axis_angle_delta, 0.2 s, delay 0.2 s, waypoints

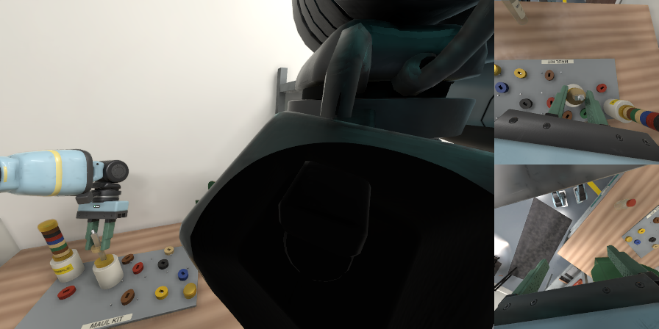R 298 13 373, 0 0 -100, 0 100 0, 110. L 379 553 151, -48 -17 -86, -33 95 0, 33. Base. Camera 196 33 522, 88 34 -34, 36 -93 0

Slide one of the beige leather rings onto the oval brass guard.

right position: 0.0 0.0 0.0
left position: 0.0 0.0 -4.0; rotation: 0.11 -0.99 0.02 0.2; gripper: 4.5
